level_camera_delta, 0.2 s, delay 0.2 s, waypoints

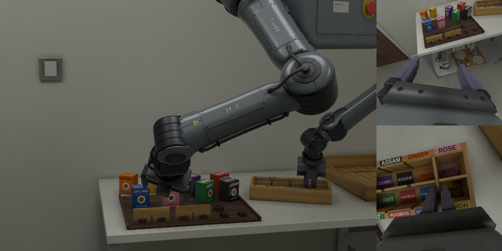R 432 520 1801, 8 89 46, 98 0 -18, 15. L -50 369 1257, -8 56 83, 95 30 -11, 94. Base. Camera 568, 0 17 99, 100 -1 0

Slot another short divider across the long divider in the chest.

R499453499499501499499 L500499500 B500500500
